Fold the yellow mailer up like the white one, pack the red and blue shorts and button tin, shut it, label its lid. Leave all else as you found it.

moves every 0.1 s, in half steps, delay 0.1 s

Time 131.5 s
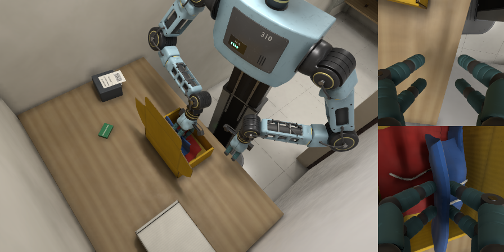C559 R525757388474595480425467442009t518487629i519512629m481512629r481488628e501689462 L582750369500600500566500575040t519529631i519472631m481472631r481528631e657682359

R522558519513500481500
R511534509511500486500
hold
hold
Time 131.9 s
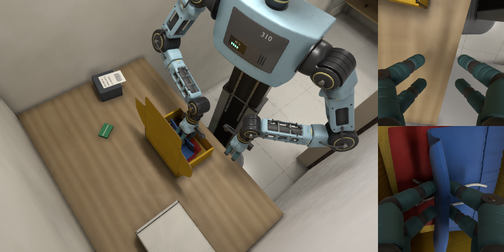C559 R529766391483598487423478440009t518487629i519513629m481513629r481488628e502690462 L582750369500600500566500575040t519529631i519472631m481472631r481528631e657682359

hold
R501502502503500495500t500513495i500479490m500479490r500525484e492498494
R501502502506500492500t500504498i500493497m500493497r500509495
R500500500509500489500t500499500i500501500m500501500r500499500
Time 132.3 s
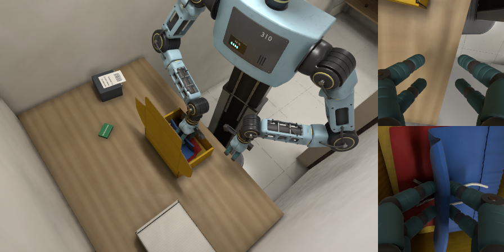C559 R529766391485598488422480440010t518487629i519513629m481513629r481488628e502690461 L582750369500600500566500575040t519529631i519472631m481472631r481528631e657682359

R500498500509500489500t500497500i500503500m500503500r500497500
R500490500509500489500t500495500i500505500m500505500r500495500
R498476501507500490500t500487501i500514501m500514501r500486502
R496448499509500489500t500487501r500486502
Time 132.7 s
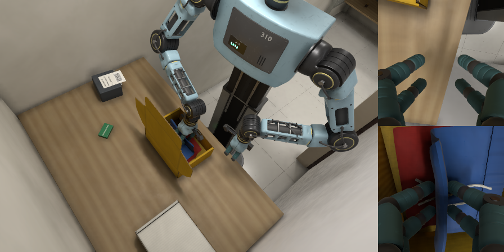C559 R529766391491599493421489439018t518483629i519516629m481516630r481483628e500689460 L582750369500600500566500575040t519529631i519472631m481472631r481528631e657683359

R493426498509500489500t500491501i500510501m500510501r500489502
R482426489508500491500
R471444479
R459472468r500500501
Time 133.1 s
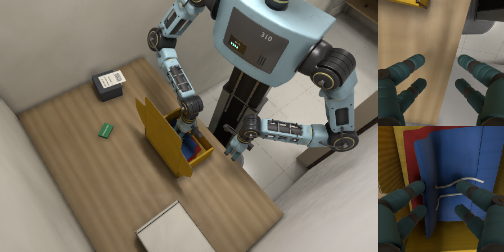C559 R527755390497600497421496439039t518472631i519528631m481528631r481471631e497687459 L582750369500600500566500575040t519529631i519472631m481472631r481528631e657682359

R454498464
R465524473501500498500
R481540487503500495500e499498482
R504546505507500490500
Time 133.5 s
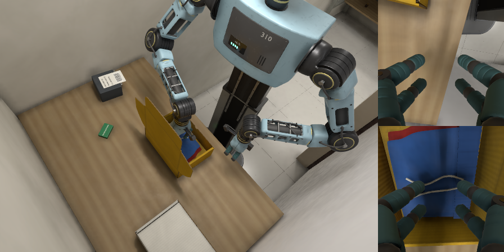C559 R520755384498600499421498439040t518472631i519528631m481528631r481471631e496687455 L582750369500600500566500575040t519529631i519472631m481472631r481528631e657682359

R518542518510500485500
R530536525513500481500
R535532527513500481500
R532524524512500484500
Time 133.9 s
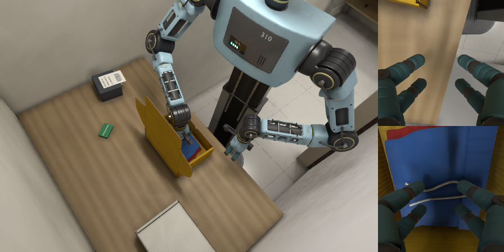C559 R523762387507600505421509439040t518472631i519528631m481528631r481471631e498688454 L582750369500600500566500575040t519529631i519472631m481472631r481528631e657682359

R523512520509500489500
R509474508498500501500
R498434499489500514500
R490412493483500522500
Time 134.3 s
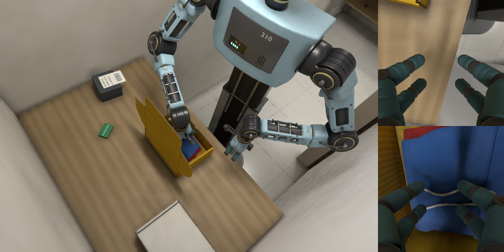C559 R527762389511599508422514439040t518472631i519528631m481528631r481471631e498688455 L582750369500600501566500575040t519529631i519472631m481472631r481528631e657682359

R488416493485500521500
R491442496489500514500
hold
hold
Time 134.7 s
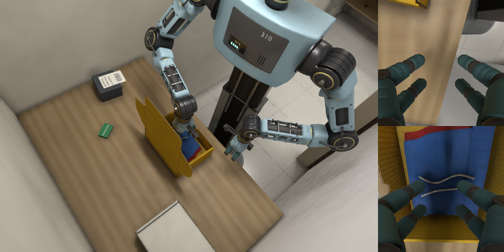C559 R525750388501600500421501439040t518472631i519528631m481528631r481471631e495686458 L582750369500600500566500575040t519529631i519472631m481472631r481528631e657682359

R500498500
hold
hold
R485494542501508498500t500488501i500512501m500512501r500489500
R465490581504516493500
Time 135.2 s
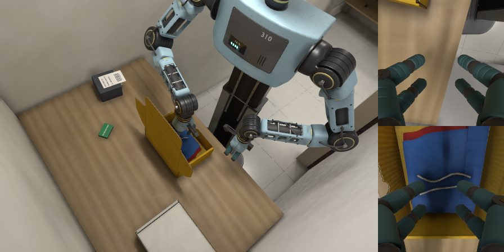C559 R524749387501600500421501439040t518472631i519528631m481528631r481471631e495686459 L582750369500600500566500575040t519529631i519472631m481472631r481528631e657682359

R450488613505522490500t500490500e456452605
R444488621507524488500
R439488620509522489500
R436490617511522488500
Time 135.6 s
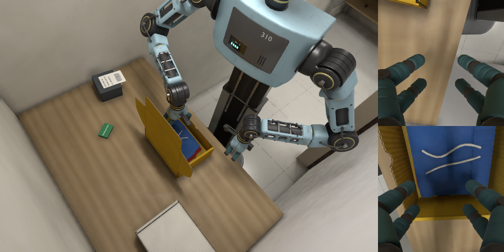C559 R515747408508600503413508451063t518460631i519539632m481539632r481461631e487677477 L582750369500600500566500575040t519529631i519472631m481472631r481528631e657682359

R431492612512520490500
R425494607514520490500
R418494603512520492500
R411496595512522492500
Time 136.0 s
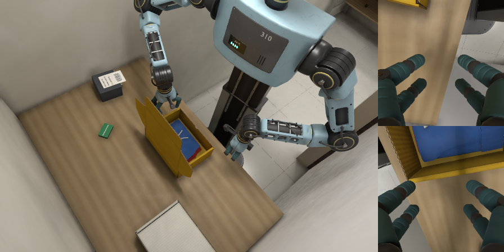C559 R505746424514599508409516461063t518460631i519540632m481540632r481461631e481661490 L582750369500600500566500575040t519529631i519472631m481472631r481528631e657682359

R402502585508522493500
R393506569507524494500
R382510547503528497500
R377516521501530498500
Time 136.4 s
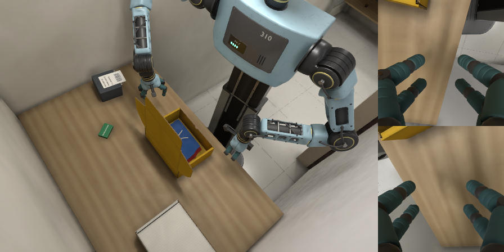C559 R488746438519598510406521474063t518460631i519540632m481540632r481461631e478648495 L582750369500600500566500575040t519529631i519472631m481472631r481528631e657682359

R379522492498532501500
R384526465495532504500
R394528444492532507500
R403528424493530510500
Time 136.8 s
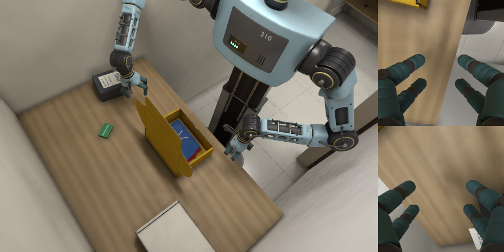C559 R467750437521598505403521492063t518460631i519540632m481540632r481461631e478654491 L582750369500600500566500575040t519529631i519472631m481472631r481528631e657682359

R415530410493530512500
R423530402494530516500
R432530395497530518500e500560406
R436528389500528521500
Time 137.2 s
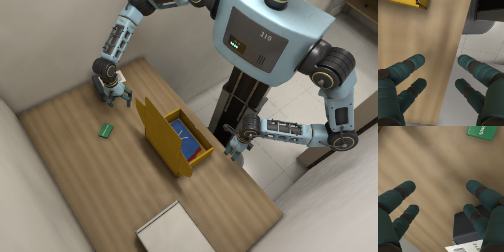C559 R450756420515599497402515511063t518460631i519540632m481540632r481461631e478666478 L582750369500600500566500575040t519529631i519472631m481472631r481528631e657682359

R441528386505528524500
R448526388507526525500
R466518418508520521500
R485506455504510513500
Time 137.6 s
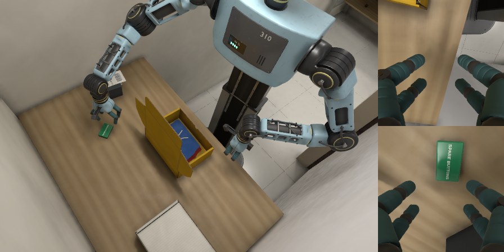C559 R441761404504600499403504526063t518460631i519540632m481540632r481461631e479673459 L582750369500600500566500575040t519529631i519472631m481472631r481528631e657682359

hold
hold
hold
hold
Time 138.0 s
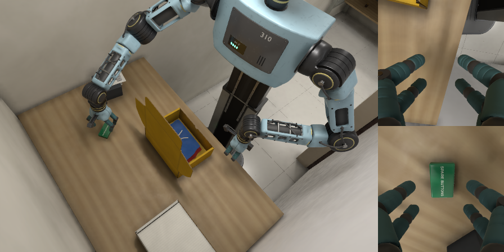C559 R439761401500600500404500528063t518460631i519540632m481540632r481461631e479673457 L582750369500600500566500575040t519529631i519472631m481472631r481528631e657682359

R498542499
R496578499
R498584501500498500500
R501558502
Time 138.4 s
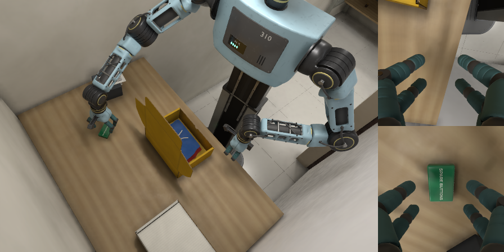C559 R439769400501600500404501528063t518460631i519540632m481540632r481461631e482675449 L582750369500600500566500575040t519529631i519472631m481472631r481528631e657682359

R501534502
R502524501
R502516501
hold
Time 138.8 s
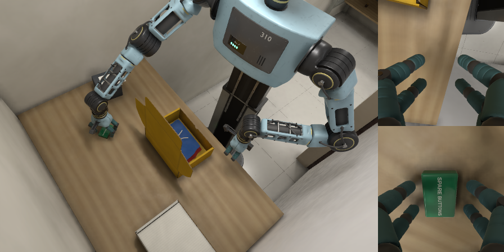C559 R438776400501600500404501527063t518460631i519540632m481540632r481461631e484676442 L582750369500600500566500575040t519529631i519472631m481472631r481528631e657682359

hold
Rt500505500i500496499m500496499r500505499
hold
Rt500505500i500495500m500495500r500505500
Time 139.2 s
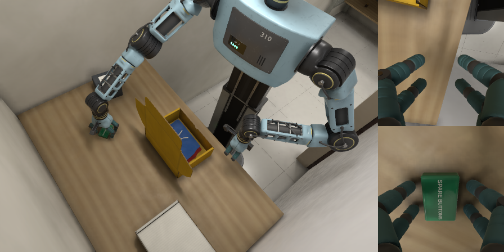C559 R439777400500600500404500527060t518462631i519538631m481538631r481462631e485676441 L582750369500600500566500575040t519529631i519472631m481472631r481528631e657682359

Rt500505500i500495500m500495500r500505500
Rt500505500i500495500m500495500r500505500
Rt500505500i500495500m500495500r500505500
Rt500505500i500495500m500495500r500505500
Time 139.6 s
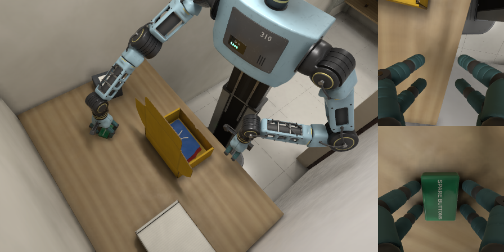C559 R439777400500600500404500527047t518469631i519532631m481532631r481469631e485676442 L582750369500600500566500575040t519529631i519472631m481472631r481528631e657682359

Rt500505500i500495500m500495500r500505500
Rt500505500i500495500m500495500r500505500
Rt500501500i500498500m500498500r500501500
Rt500506499i500489498m500489498r500510498
Rt500512496i500479494m500480494r500520494
R501494502t500517495i500474492m500474492r500525492
R501478502
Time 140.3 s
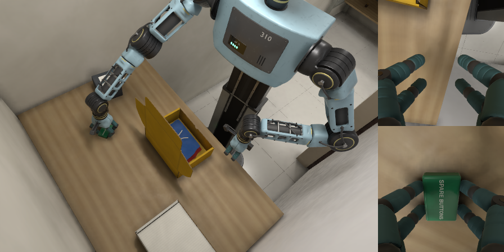C559 R439777400500600500404500527040t518473631i519529631m481528631r481472631e485676442 L582750369500600500566500575040t519529631i519472631m481472631r481528631e657682359

R501456502i500475492
R502422501
R503398503e464472584
R503416503
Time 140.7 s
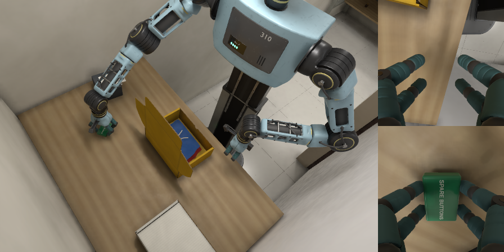C559 R438768400500600500404500527039t518473631i519529631m481528631r481473631e481674453 L582750369500600500566500575040t519529631i519472631m481472631r481528631e657682359

R505452503
hold
hold
hold
